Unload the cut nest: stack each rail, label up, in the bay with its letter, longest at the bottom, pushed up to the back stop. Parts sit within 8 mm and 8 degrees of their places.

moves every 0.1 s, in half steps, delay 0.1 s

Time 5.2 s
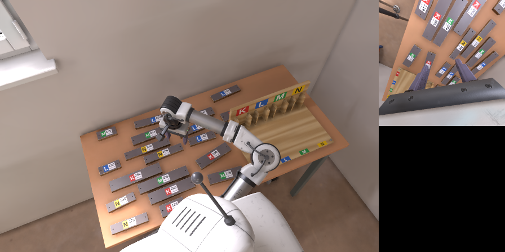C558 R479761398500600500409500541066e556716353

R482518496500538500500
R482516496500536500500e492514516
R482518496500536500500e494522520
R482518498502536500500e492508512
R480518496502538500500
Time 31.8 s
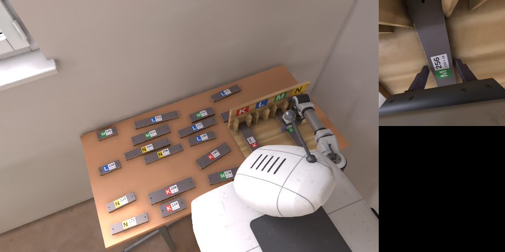C558 R622826448500600500593500537067e625750359

R464442493500508500500
R438448491500514500500
R416456489500520500488
R402460487498524500500
R398460487498526502500
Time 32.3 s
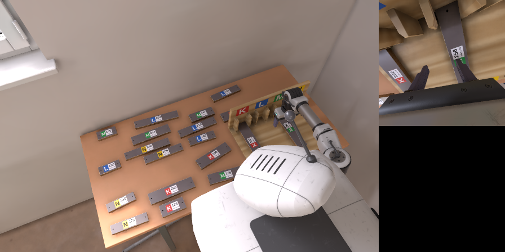C558 R607812446500600500597500525067e625741358

R398460487500524500500
R398462487500524500500e488478520
R398466487500526502500e486482524
R396472486498526502500
R394480486498526500500
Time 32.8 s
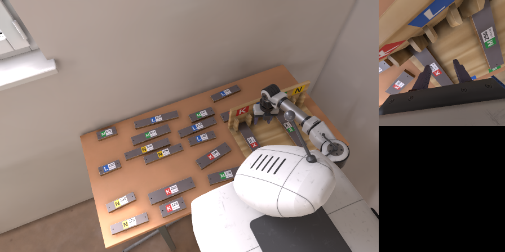C558 R579802443500600500600500501055e622734362

R392490486500526500500
R392498486500526500500
R392506486500526502500
R392510486500526502500
R392512486500526500500
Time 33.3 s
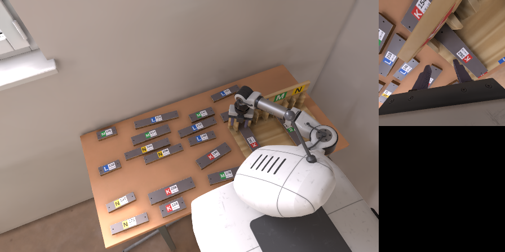C558 R549800439500600500597500477055e614729374

R392514486500526500500
R392516488500528500500
R394514488500528500500e441506561
R394514486500526500500e437508559
R392514486500526502500
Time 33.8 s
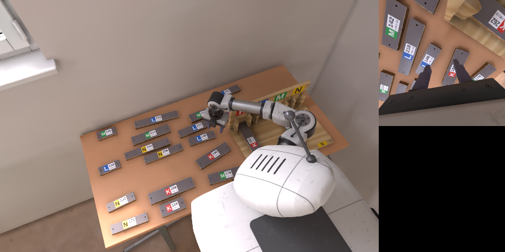C558 R520804435501600500588500453055e599727391

R390514488500526502500
R392514488500526500500
R394514486500526500500
R392514486502526502500
R392514486500526502500
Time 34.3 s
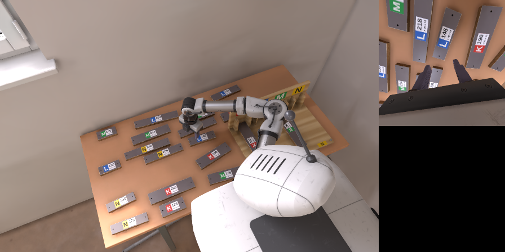C558 R490808432500600500574500433055e577728405

R392514488500526500500
R392514488500526500500
R392514486502526500500
R392512486502526502500
R392512486500526502500
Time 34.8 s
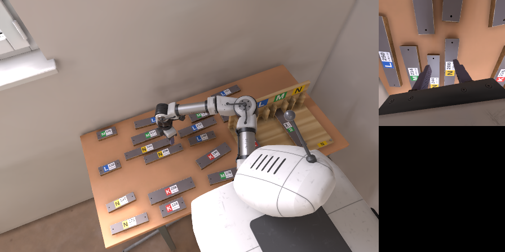C558 R461812428500600500556500417055e550731413

R394514488500526500500e398528503
R406512491500522500500
R422512491500518502500
R452516495502512502500
R476522498502506502500
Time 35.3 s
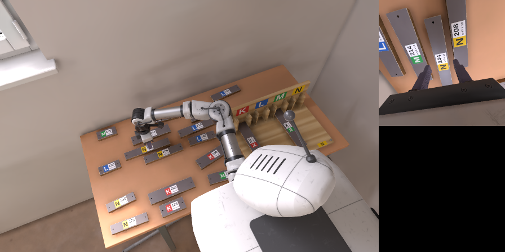C558 R436816425500600500537499407055e525737413

R492516500
R496506500500500500500
hold
hold
R500514498
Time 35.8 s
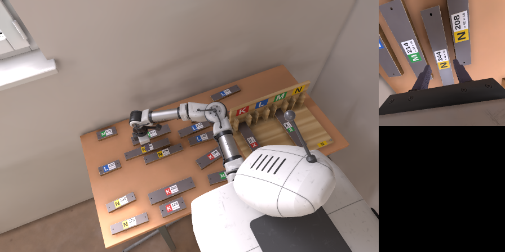C558 R434819425500600500536500407055e522739413

R498530498
R498542496
R498546498
R498540500
R500530500500500500460
